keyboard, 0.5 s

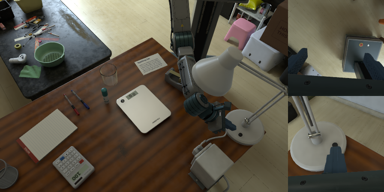R 356 801 406, 80 59 -14, -18 0 -98, 0. L 717 562 678, 0 100 0, -99 0 12, 110. Camera 1641, 0 82 57, 100 0 0

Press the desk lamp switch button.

R> d17 f6 s1 q2
